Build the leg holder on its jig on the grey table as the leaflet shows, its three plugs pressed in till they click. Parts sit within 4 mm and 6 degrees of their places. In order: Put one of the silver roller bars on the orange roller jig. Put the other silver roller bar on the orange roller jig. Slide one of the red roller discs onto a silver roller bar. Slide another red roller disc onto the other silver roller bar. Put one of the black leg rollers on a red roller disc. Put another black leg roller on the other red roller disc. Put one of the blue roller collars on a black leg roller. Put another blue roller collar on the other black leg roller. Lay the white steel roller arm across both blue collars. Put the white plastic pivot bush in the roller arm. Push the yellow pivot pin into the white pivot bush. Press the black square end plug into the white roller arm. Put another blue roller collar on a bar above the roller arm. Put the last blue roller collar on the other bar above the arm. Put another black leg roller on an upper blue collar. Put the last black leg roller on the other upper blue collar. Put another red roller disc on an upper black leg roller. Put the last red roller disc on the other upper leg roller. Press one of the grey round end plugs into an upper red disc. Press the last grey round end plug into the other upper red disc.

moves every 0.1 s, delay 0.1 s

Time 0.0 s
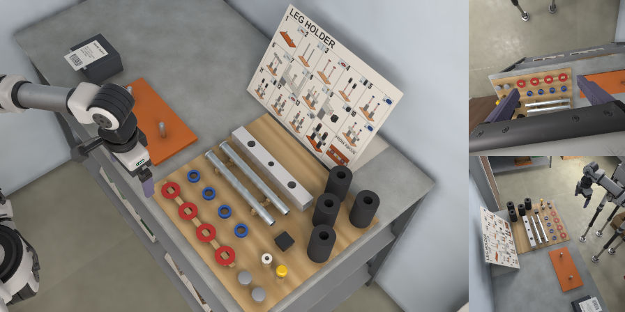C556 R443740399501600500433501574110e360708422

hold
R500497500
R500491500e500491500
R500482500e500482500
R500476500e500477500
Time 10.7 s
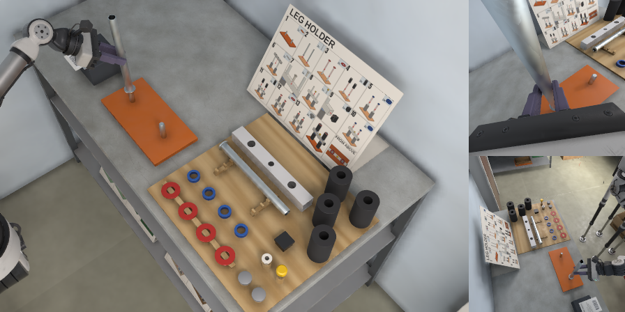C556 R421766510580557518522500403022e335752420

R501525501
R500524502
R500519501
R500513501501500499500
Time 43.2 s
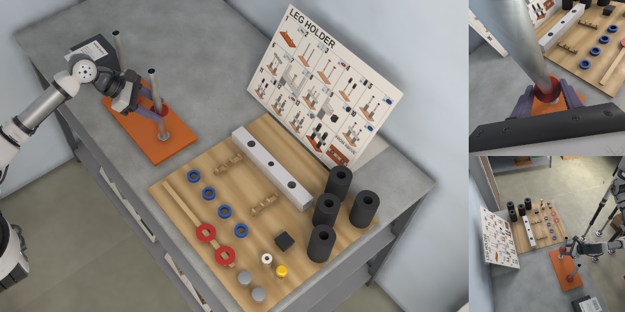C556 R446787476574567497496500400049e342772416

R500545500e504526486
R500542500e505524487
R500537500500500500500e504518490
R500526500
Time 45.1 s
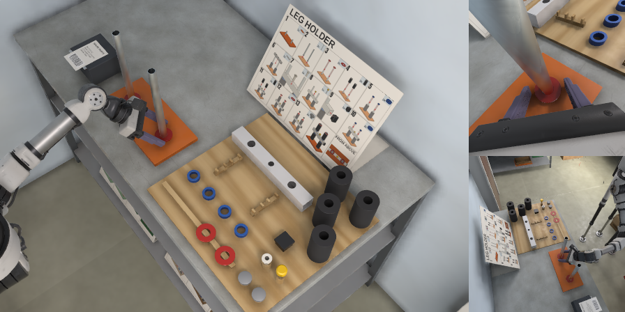C556 R446809476574567498496501400064e344783410

R475481494
R479480486
R489478475
R499477465499500500500
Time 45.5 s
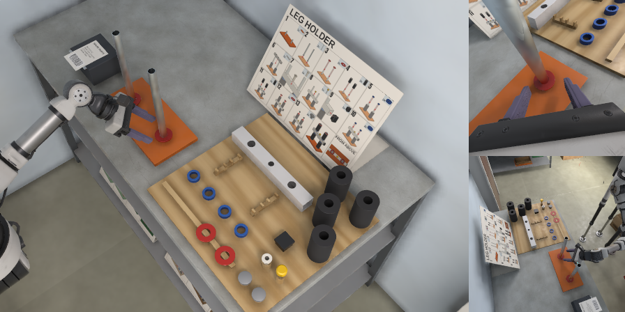C556 R437800472574567498497501400064e336782405

R511478458
R522479456499500500509
R531482457
R536483459
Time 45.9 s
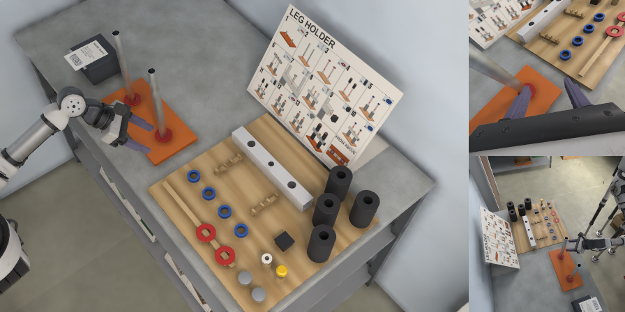C556 R443791455574567498497500400064e334782403

R540485462
R542486464e520500515
R543488466
R544488467
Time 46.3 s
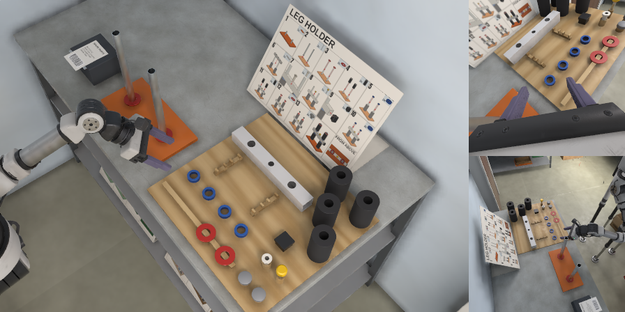C556 R460784439574567498497500400073e342781409

R546489469
R547489470
R547490471
R548491471
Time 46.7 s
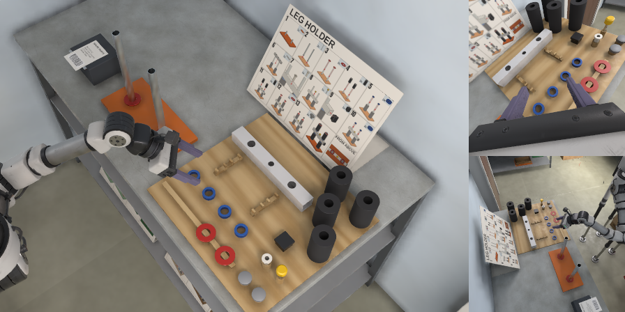C556 R480780426574567498497500400073e357777420

R548492472
R549492473
R549492474500500499500
R549492473
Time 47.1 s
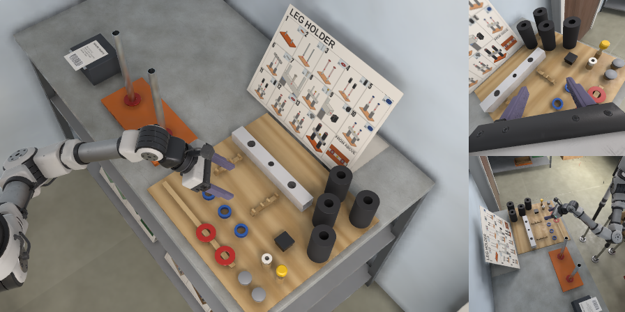C556 R501776414574567497497500400073e378773427

R549493474
R550494474
R550495475
R550497474
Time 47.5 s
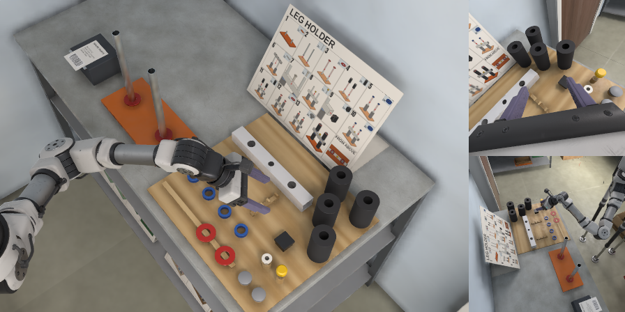C556 R522773403574567497497499400073e401767427

R550498474
R549500474
R544504476
R537509479
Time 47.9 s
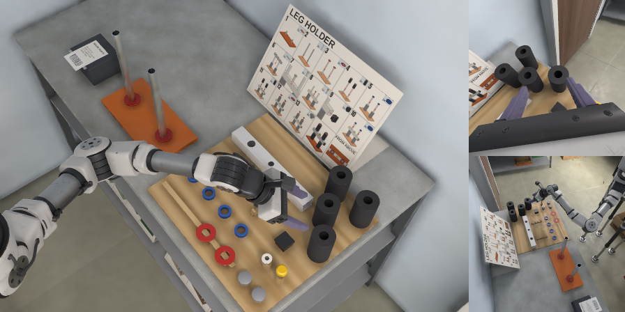C556 R543773391574567497497500400073e422763422

R524514486
R512516493
R504512499
hold
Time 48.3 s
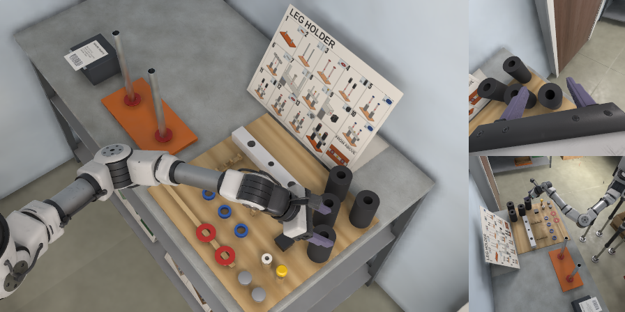C556 R552779386574567497497500400073e427764418

hold
hold
R500511500
R500521501
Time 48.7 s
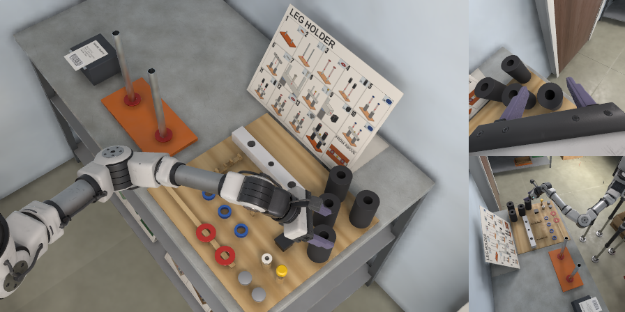C556 R552779386574567497497500400073e427765418

R501527501
R501527501
R500526500
R500522500
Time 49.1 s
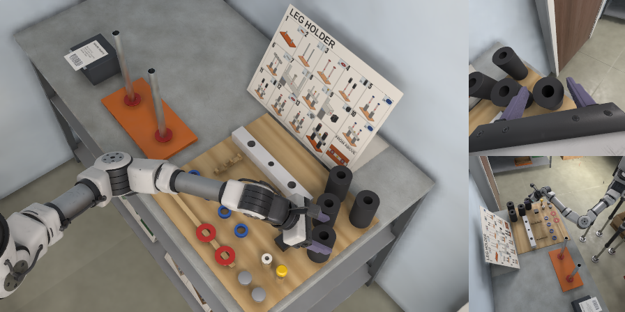C556 R552791386574567497497500400073e425771417

R500513500
hold
hold
R500500500500501500475
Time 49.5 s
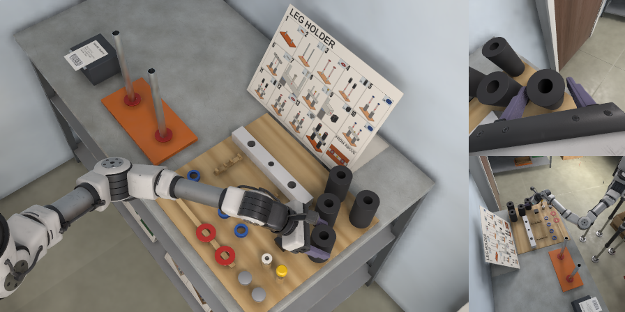C556 R552795386574567497497500400073e424772416

hold
R500500500500500500500
hold
hold
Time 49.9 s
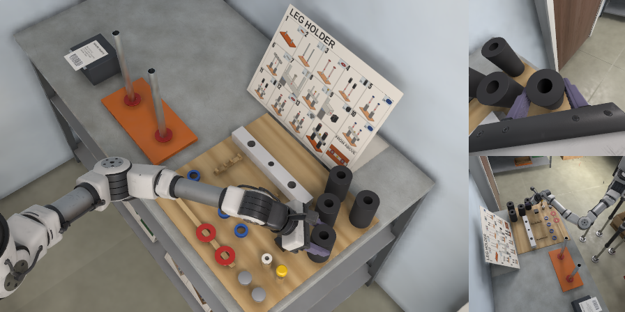C556 R552795386574567497496500400058e424772416

hold
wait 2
R499488501
R496476504500499500500
R487467513500498500500
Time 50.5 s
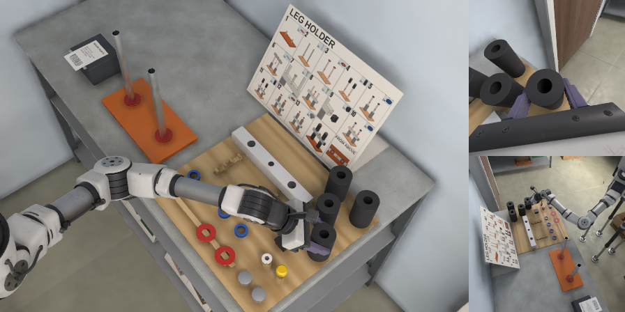C556 R551791387574567497497500400057e424770417

R478464521500498500500
R470463529500498500500
R467465532500498500500
R465467534500497500500
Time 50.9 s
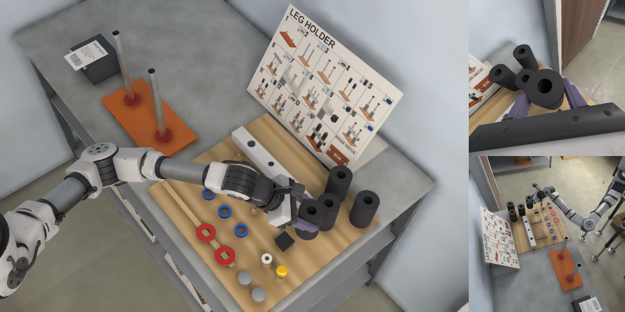C556 R540775398575566500500500400057e415765424

R465469534500497500500
R465470535500498501500
R464471536500498501500
R464471537500498500500
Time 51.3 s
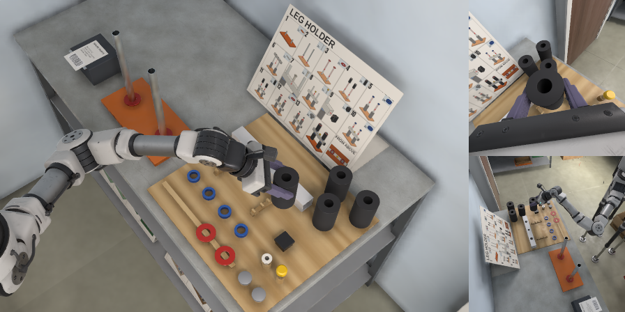C556 R525762413574567503504500400057e401760430

R464472536500497500500
R464473536
R463473537500498500500
R463474537500498500500
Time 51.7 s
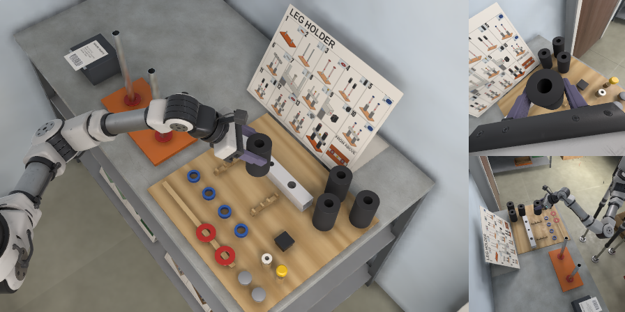C556 R509751428575566505507500400057e387756433

R463474537500497500500e474492502
R463474537e476492501
R463475538500498501500e476491501
R462476538500498501500
